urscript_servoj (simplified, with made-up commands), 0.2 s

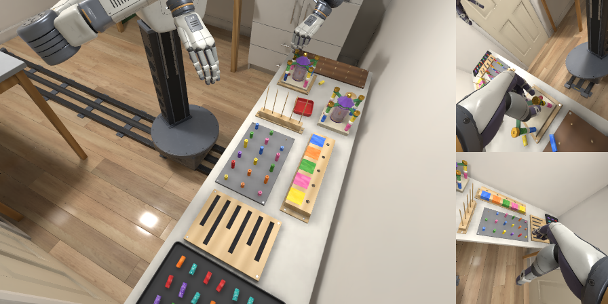R joints 90 46 -69 123 -114 97 -110, 504 -148 1089, 0 0 -100, 100 0 0, 96, tips 15 -12 123, 21 106 124, 4 106 125, -13 107 122, -28 104 102. L joints 86 82 -95 98 125 -74 -83, 429 384 922, 0 0 -100, 2 100 0, 15, tips 15 -26 125, 15 -67 126, 6 -44 74, -10 -41 66, -22 -39 60. Torso joints 673. Base. Camera 1014 -471 1517, -44 38 -81, 61 79 4
right: servoj([1.5791, 0.8054, -1.2058, 2.1396, -1.9955, 1.6972, -1.9154])
right: rq_move(0)
right: set_thumb([0.015, -0.012, 0.123])
right: set_index([0.021, 0.106, 0.124])
right: set_middle([0.004, 0.106, 0.125])
right: set_ring([-0.013, 0.107, 0.122])
right: set_little([-0.028, 0.104, 0.102])
left: servoj([1.5041, 1.4292, -1.6635, 1.7148, 2.1903, -1.2859, -1.4545])
left: rq_move(216)
left: set_thumb([0.015, -0.026, 0.125])
left: set_index([0.015, -0.067, 0.126])
left: set_middle([0.006, -0.044, 0.074])
left: set_ring([-0.010, -0.041, 0.066])
left: set_little([-0.022, -0.039, 0.060])
set_torso([0.673])
set_base([0.000, 0.000, 0.0000])

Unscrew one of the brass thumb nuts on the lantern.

right: servoj([1.5795, 0.8059, -1.2049, 2.1405, -1.9945, 1.6980, -1.9153])
left: servoj([1.4852, 1.2811, -1.6336, 1.5900, 2.1749, -1.5783, -1.8248])
left: set_index([0.015, -0.066, 0.126])
left: set_ring([-0.010, -0.041, 0.065])
left: set_little([-0.021, -0.039, 0.059])
set_base([0.000, 0.000, 0.0002])
